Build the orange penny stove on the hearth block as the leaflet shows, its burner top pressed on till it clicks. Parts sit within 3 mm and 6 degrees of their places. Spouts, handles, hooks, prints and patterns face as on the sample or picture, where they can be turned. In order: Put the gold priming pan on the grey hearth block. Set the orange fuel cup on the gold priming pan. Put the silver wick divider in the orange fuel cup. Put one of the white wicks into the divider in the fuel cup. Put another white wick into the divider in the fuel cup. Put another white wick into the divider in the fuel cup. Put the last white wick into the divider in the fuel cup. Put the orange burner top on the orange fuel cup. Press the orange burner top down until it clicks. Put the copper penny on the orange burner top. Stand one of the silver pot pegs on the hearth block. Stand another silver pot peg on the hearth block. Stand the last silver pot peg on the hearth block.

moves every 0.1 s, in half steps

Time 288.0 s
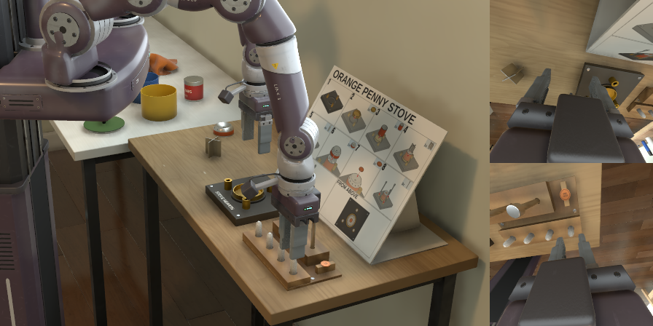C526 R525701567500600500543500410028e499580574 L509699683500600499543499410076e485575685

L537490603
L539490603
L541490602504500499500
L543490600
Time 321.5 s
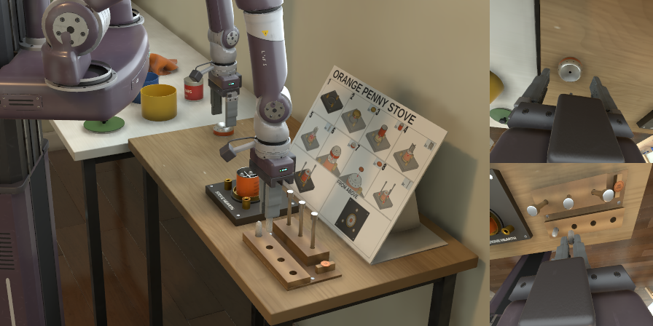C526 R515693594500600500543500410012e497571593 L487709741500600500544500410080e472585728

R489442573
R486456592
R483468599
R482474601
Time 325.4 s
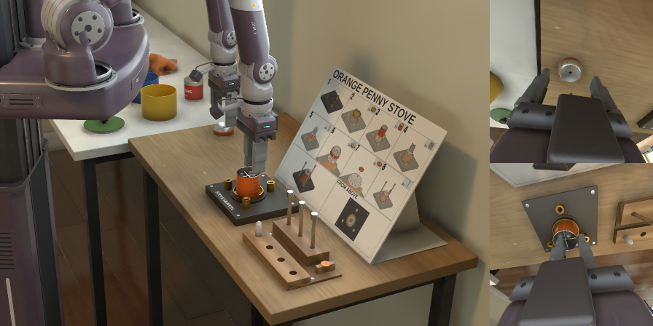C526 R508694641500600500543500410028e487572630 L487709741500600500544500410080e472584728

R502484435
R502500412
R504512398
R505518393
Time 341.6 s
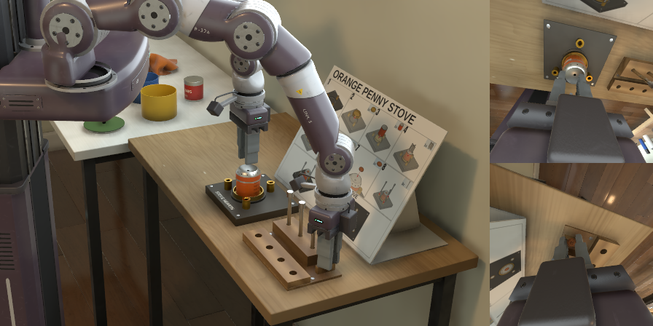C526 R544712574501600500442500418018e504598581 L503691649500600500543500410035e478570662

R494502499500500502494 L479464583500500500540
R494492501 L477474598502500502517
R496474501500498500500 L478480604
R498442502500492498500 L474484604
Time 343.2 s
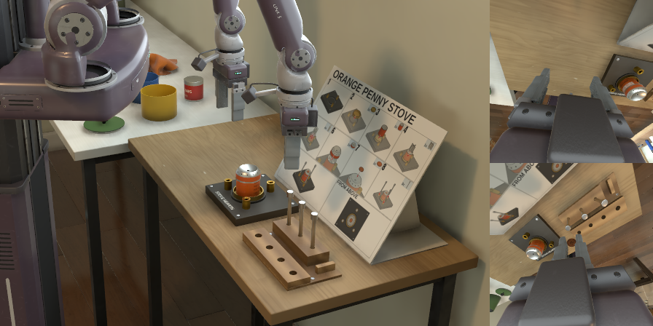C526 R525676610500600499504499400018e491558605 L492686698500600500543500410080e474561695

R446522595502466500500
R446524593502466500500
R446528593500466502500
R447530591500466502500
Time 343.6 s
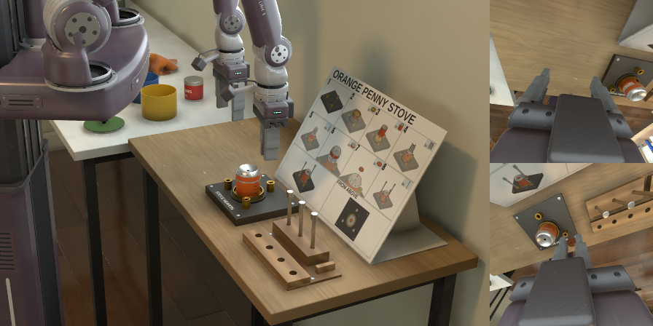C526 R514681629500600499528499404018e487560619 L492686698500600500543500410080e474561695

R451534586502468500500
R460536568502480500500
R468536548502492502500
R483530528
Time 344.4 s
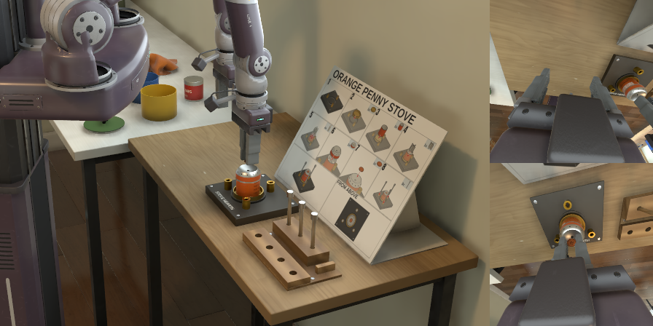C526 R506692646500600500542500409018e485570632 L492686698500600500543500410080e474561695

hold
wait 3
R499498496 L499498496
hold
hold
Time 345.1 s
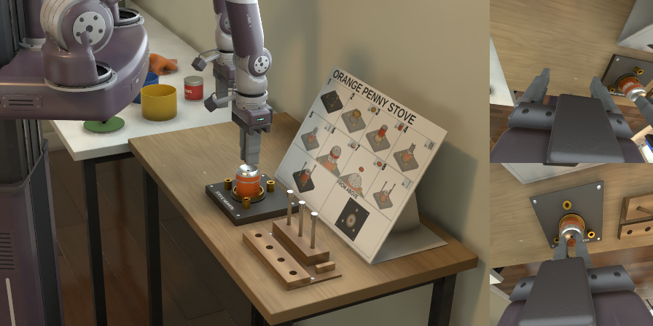C526 R506692645500600500542500409018e485569632 L492686698500600500543500410080e474561695

R498500498
hold
hold
R498498498
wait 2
R498506498
R500514498
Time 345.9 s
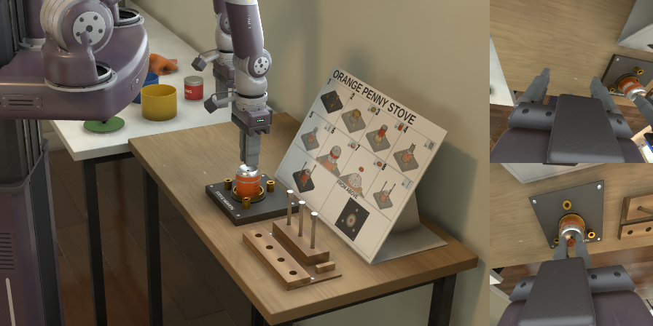C526 R505693645500600500542500409018e485570632 L492686698500600500543500410080e474561695

R500518498
R500514498
R498508498
hold
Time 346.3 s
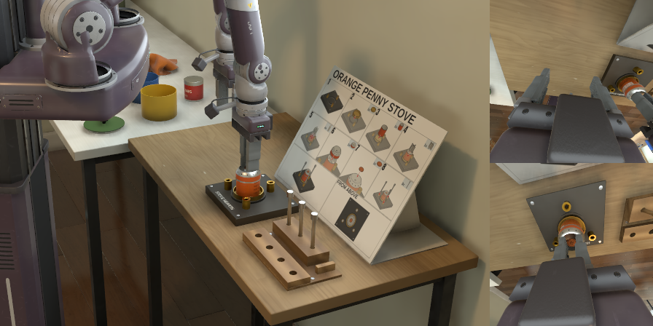C526 R506696645500600500542500409018e486573633 L492686698500600500543500410080e474561695

hold
hold
R498498498500500500510
hold
hold
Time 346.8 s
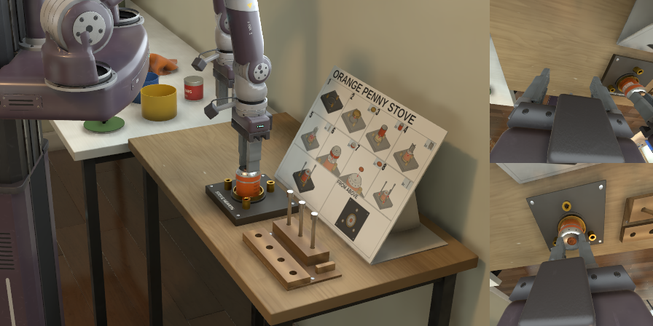C526 R506696645500600500542500409028e486573633 L492686698500600500543500410080e474561695

hold
R500496498
R500486498
R503474491
R513464473
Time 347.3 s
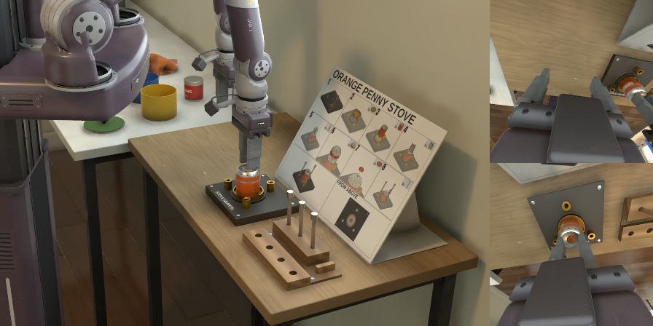C526 R506693645500600500542500409028e486571632 L492686698500600500543500410080e474561695

R528462450
R540470428
R547480412
R552488407
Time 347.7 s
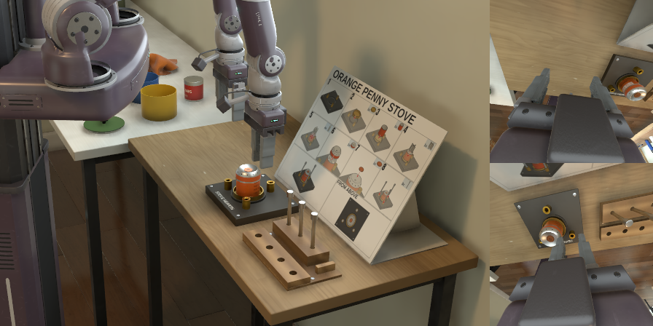C526 R514687631500600500542501409028e489565621 L492686698500600500543500410080e474561695

R554494407498498498500
R549502412
R543508423
R529522446500500500500
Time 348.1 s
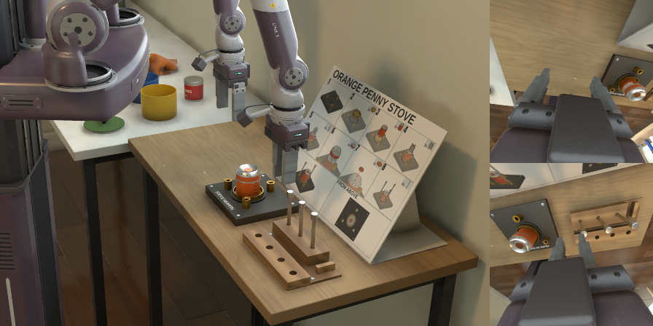C526 R524687613500600500543500410028e495567607 L492686698500600500543500410080e474561695

R515532469
R508532486
R501522496
R498512498
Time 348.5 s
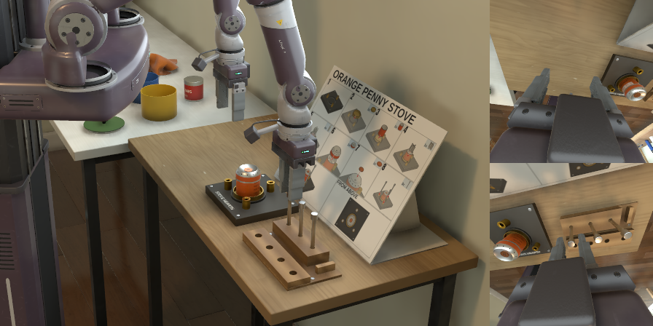C526 R527694609500600500543500410028e498573605 L492686698500600500543500410080e474561695

hold
hold
hold
hold
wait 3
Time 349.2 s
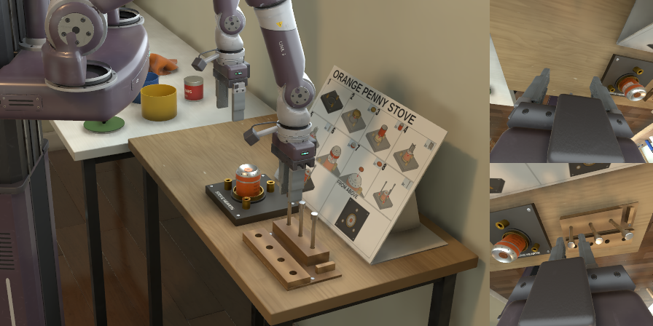C526 R527694609500600500543500410028e498573605 L492686698500600500543500410080e474561695

R496500501500500500480
hold
hold
hold
R498496500
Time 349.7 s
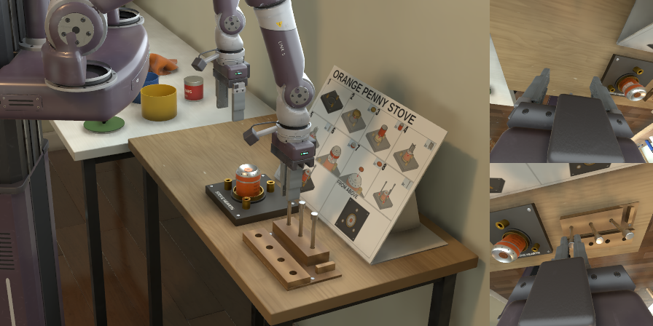C526 R526694609500600500543500410013e498573605 L492686698500600500543500410080e474561695

R498486498
R500472498
R498458500
R496450503
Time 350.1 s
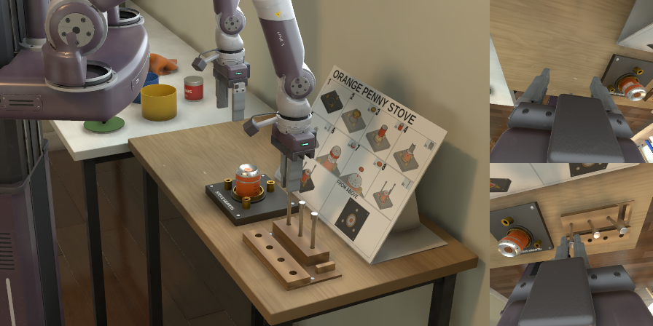C526 R526688609500600500543500410013e496569605 L492686698500600500543500410080e474561695

R495446517
R490448536
R486458566
R480470589
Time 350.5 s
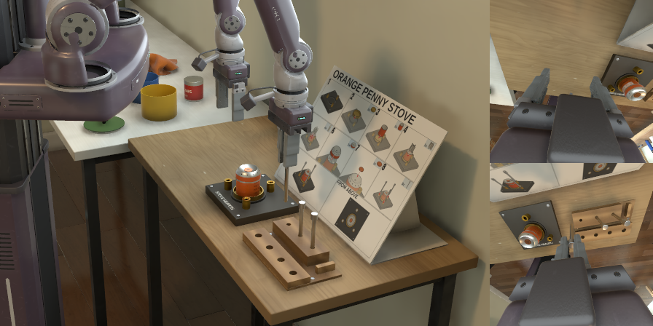C526 R524678619500600500543500410013e491561609 L492686698500600500543500410080e474561695

R476482602500500500500
R475488606
R476496602
R479500595
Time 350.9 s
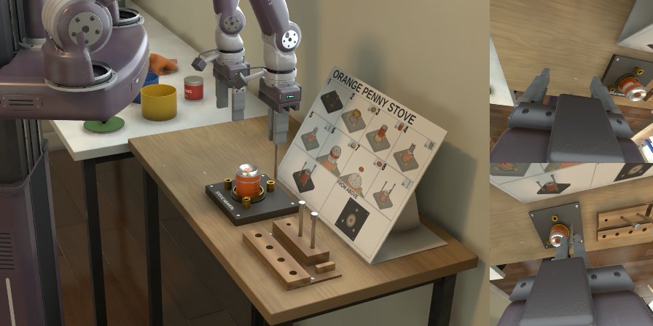C526 R520677641500600499543499410013e486560623 L492686698500600500543500410080e474561695

R483512574
R487522551
R492526526
R497520509
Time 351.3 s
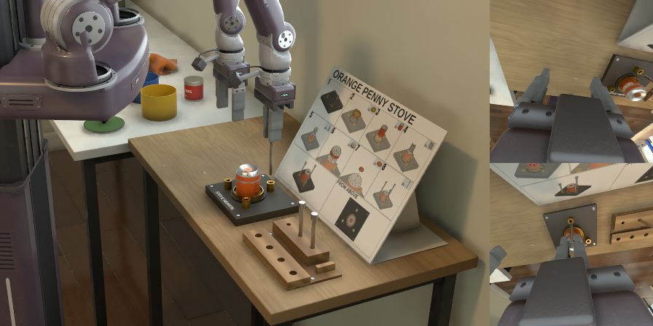C526 R518681651500600500543500410013e485565631 L492686698500600500543500410080e474561695

R498512498
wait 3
R498498498
hold
hold
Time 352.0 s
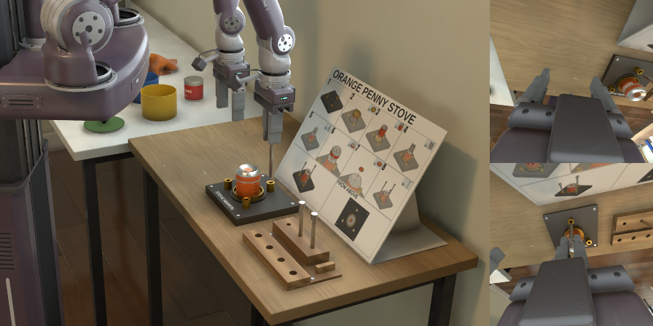C526 R518682651500600500543500410013e485566631 L492686698500600500543500410080e474561695

R498510498
R498520500
R498528500
R498528498
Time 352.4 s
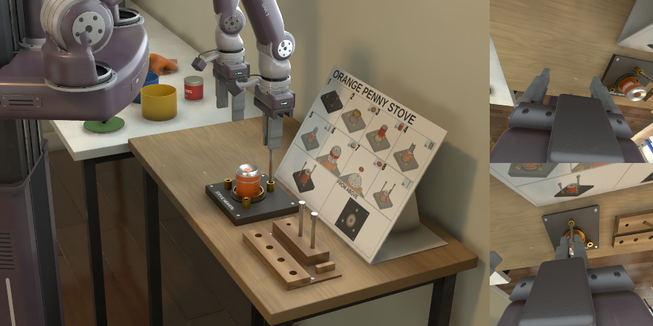C526 R518686651500600500543500410013e486570632 L492686698500600500543500410080e474561695

R498526498
R498520498
R498510498
hold
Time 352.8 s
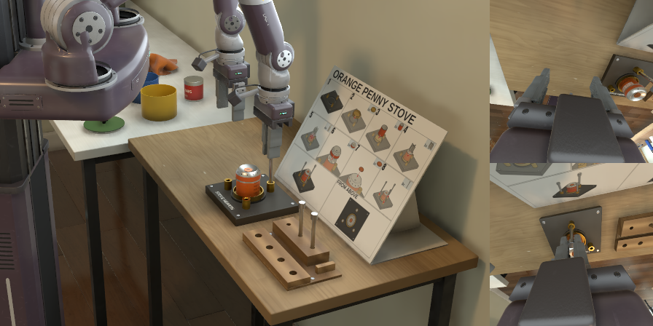C526 R518691651500600500543500410013e488573633 L492686698500600500543500410080e474561695

R498498498
hold
R498498498500500500515
hold
hold
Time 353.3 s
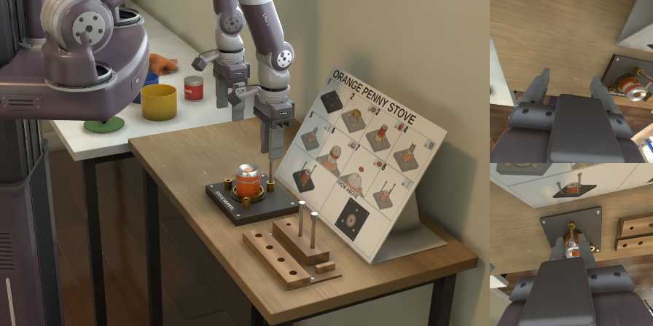C526 R518691651500600500543500410028e488573633 L492686698500600500543500410080e474561695

hold
R500496498
R500486498
R499472494
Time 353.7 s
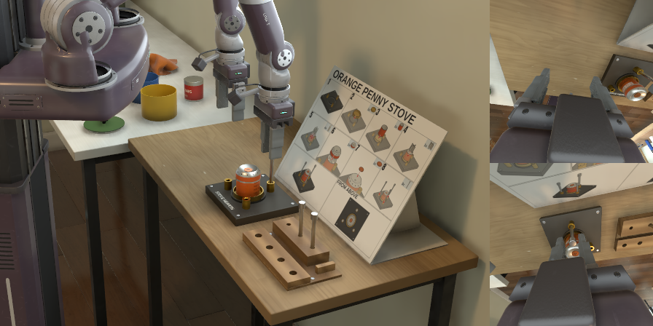C526 R518690651500600500543500410028e487573632 L492686698500600500543500410080e474561695

R502460479
R509460458
R517472428
R523488404
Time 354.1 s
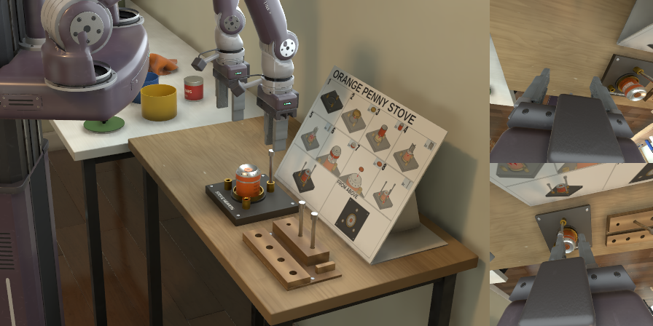C526 R520682643500600500543500410028e488566626 L492686698500600500543500410080e474561695

R527500391
R528506387
R528510387
R527514389
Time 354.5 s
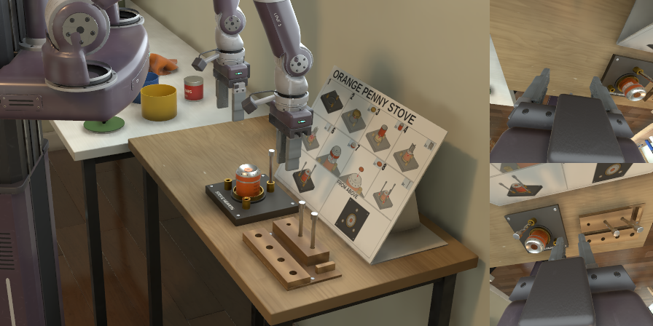C526 R526684620500600500543500410028e493565611 L492686698500600500543500410080e474561695

R526518396
R525522404
R517530426
R510536453
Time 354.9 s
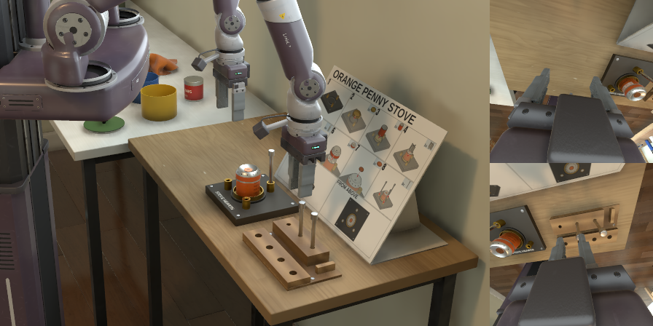C526 R531688600500600500543500410028e497570598 L492686698500600500543500410080e474561695

R505534481
R499526494
R498514500
hold
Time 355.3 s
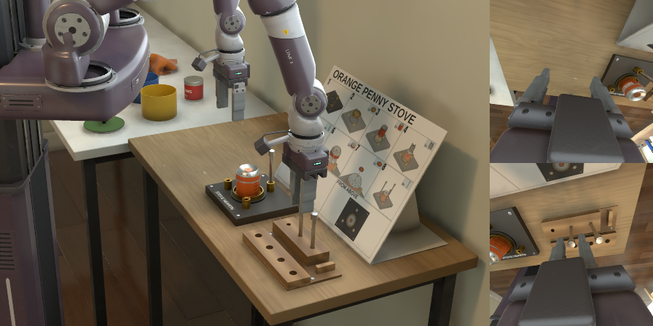C526 R532694598500600500543500410028e499575597 L492686698500600500543500410080e474561695

hold
R498498498
hold
hold
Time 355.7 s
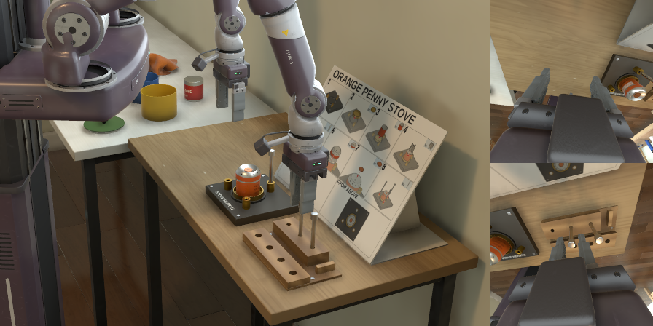C526 R532694598500600500543500410028e499575597 L492686698500600500543500410080e474561695

hold
hold
R498498500500500500480
hold
hold
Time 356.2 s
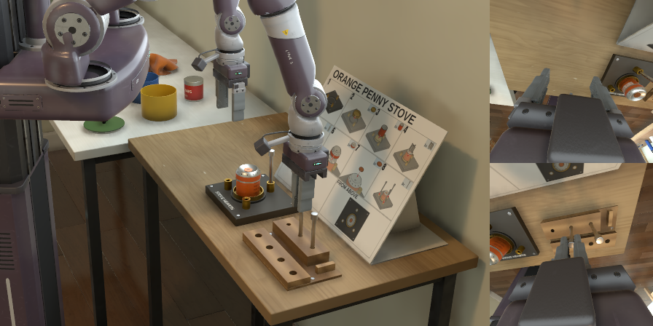C526 R532694598500600499543500410013e499575597 L492686698500600500543500410080e474561695

hold
R498492498
R498478498
R498462500
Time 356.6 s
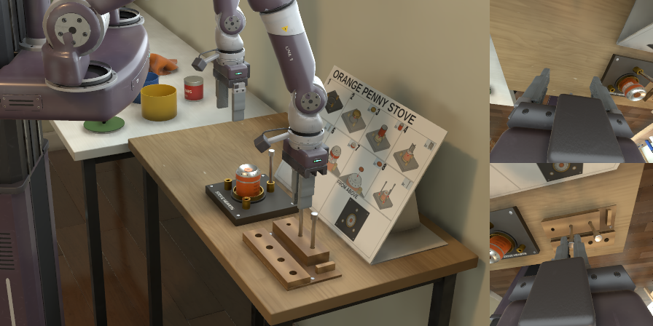C526 R532691598500600500543500410013e499574597 L492686698500600500543500410080e474561695

R498448500
R488442510
R470442528
R448448548
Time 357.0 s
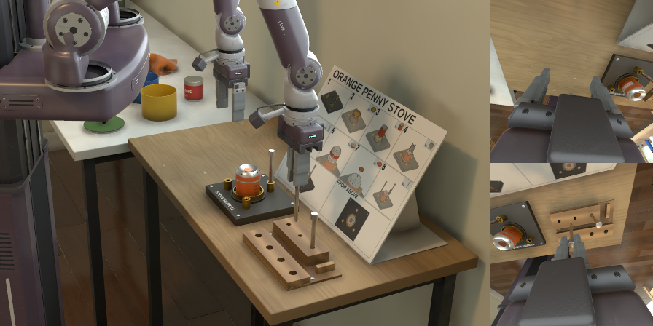C526 R528680602501600499543499410013e494563598 L492686698500600500543500410080e474561695

R430456564
R420462574
R417470578
R419474582
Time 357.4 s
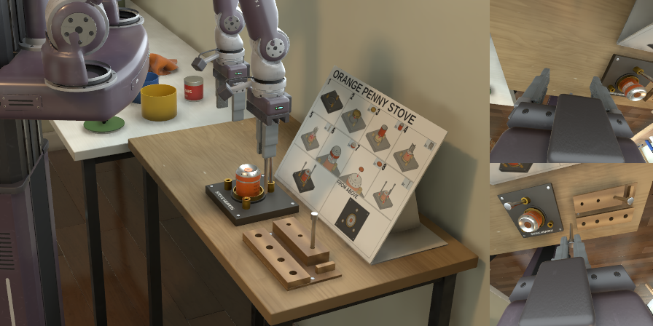C526 R512673617501600499543499410013e485553609 L492686698500600500543500410080e474561695

R422478583
R427482589
R432488594
R444498596
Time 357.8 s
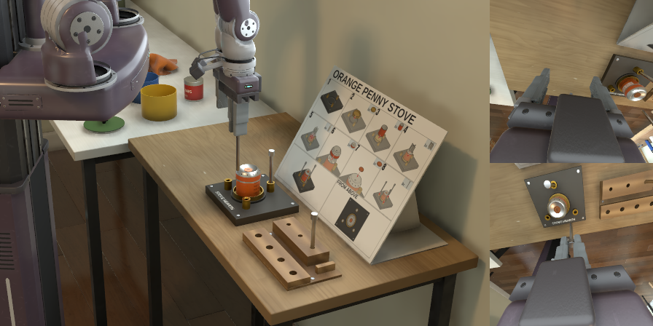C526 R497670636500600499543499410013e475548621 L492686698500600500543500410080e474561695

R457514599
R475532586
R491550561 L498500498
R498552531
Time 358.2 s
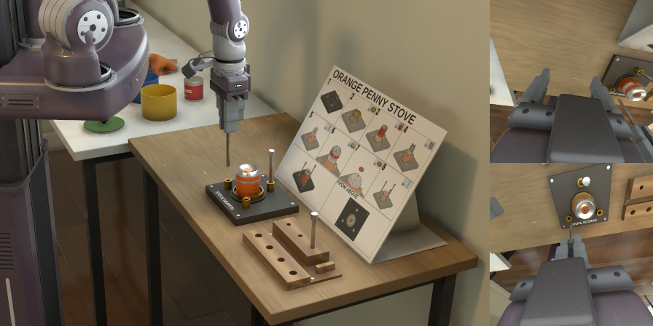C526 R493678652499600499543499410013e472555634 L492686698500600500543500410080e474561695

R498542511
R498524500
hold
hold
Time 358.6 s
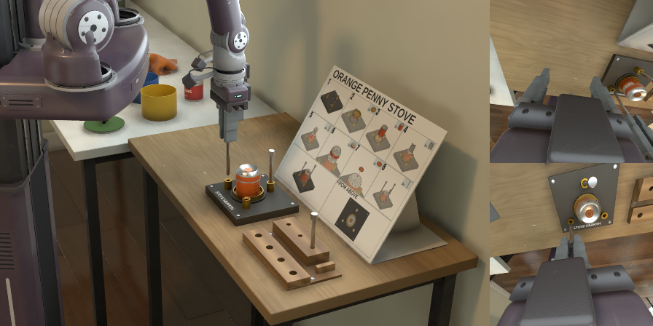C526 R494682653500600500543500410013e474560636 L492686698500600500543500410080e474561695

hold
hold
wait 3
R498508500
R498516500
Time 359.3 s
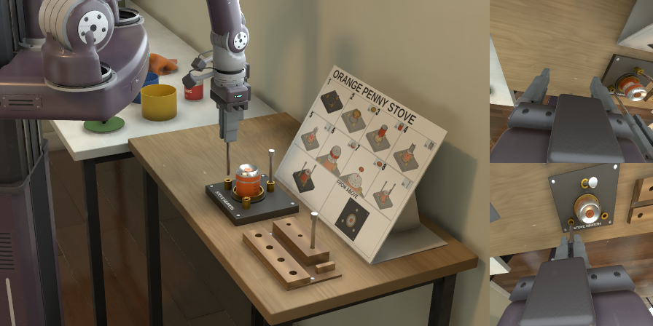C526 R494683653500600500543500410013e474561637 L492686698500600500543500410080e474561695

R500522498
R500522498
R498524498
R498522498
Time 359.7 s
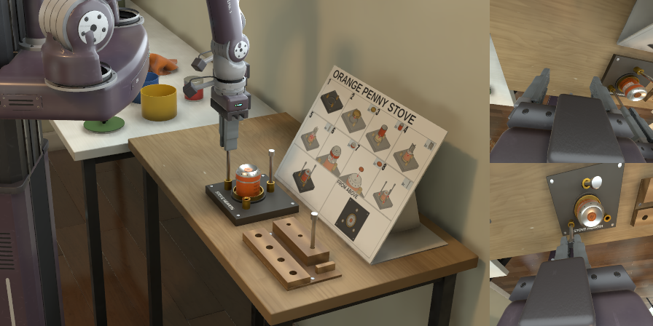C526 R494688653500600500543500410013e476565638 L492686698500600500543500410080e474561695

R498518498
R498514498
hold
R498502498
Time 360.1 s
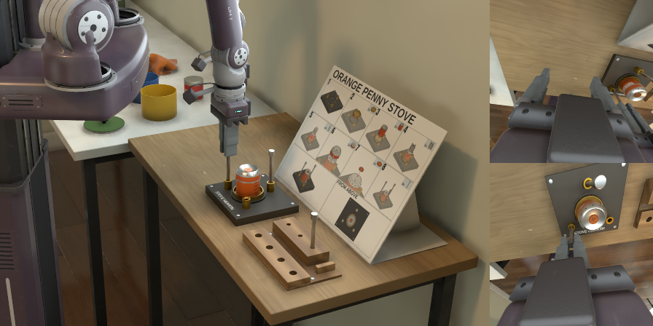C526 R494691653500600500543500410013e477568639 L492686698500600500543500410080e474561695

hold
hold
R498498498
hold
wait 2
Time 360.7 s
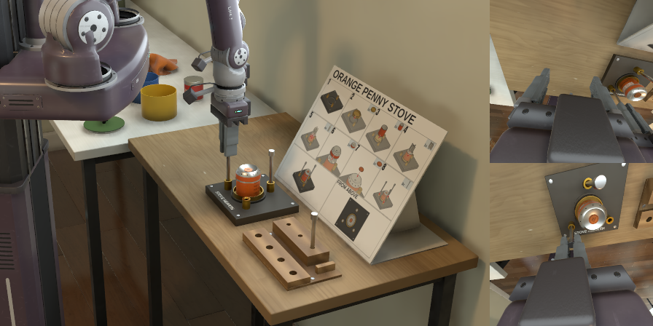C526 R494691653500600500543500410013e477568639 L492686698500600500543500410080e474561695

R498498498500500500515
hold
hold
hold
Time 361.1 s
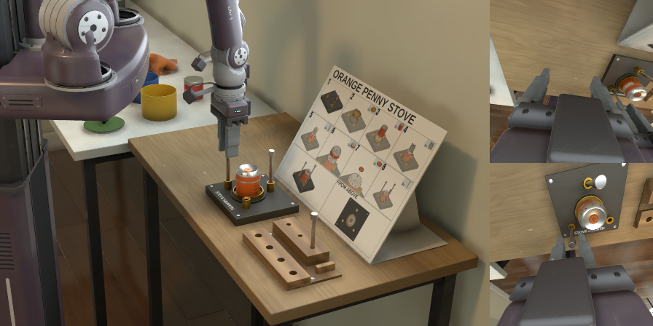C526 R494691653500600500543500410028e477568639 L492686698500600500543500410080e474561695

R500496498
R498486498
R499474494
R505464485
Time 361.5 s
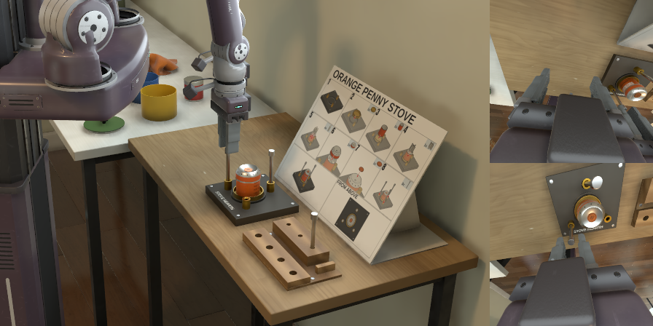C526 R494687653500600500543500410028e476565638 L492686698500600500543500410080e474561695

R519462468
R535472445502502500500
R547484424
R553492413
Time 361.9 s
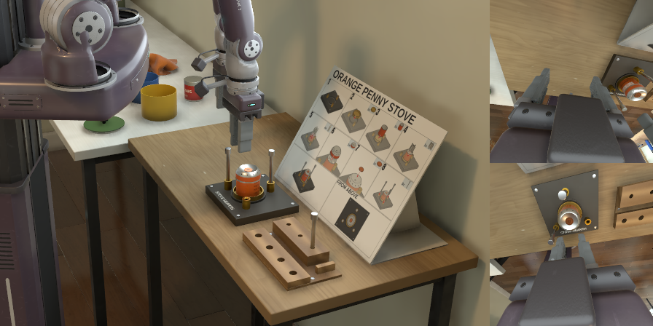C526 R502682641500600501542501409028e480560629 L492686698500600500543500410080e474561695

R555498411
R556502408
R555504409
R557504410
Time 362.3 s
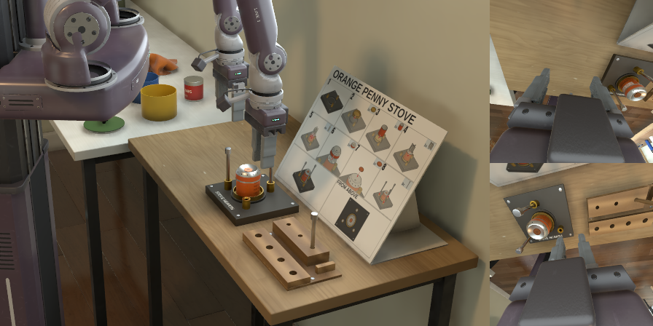C526 R514683622499600501542501409028e488561615 L492686698500600500543500410080e474561695

R557506410
R557508410
R557510410
R557510410
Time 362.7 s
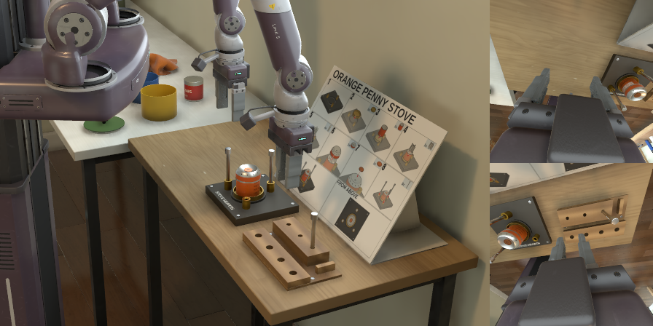C526 R526685603499600501542501409028e494565601 L492686698500600500543500410080e474561695

R555512413
R548516420
R541522436
R527528458
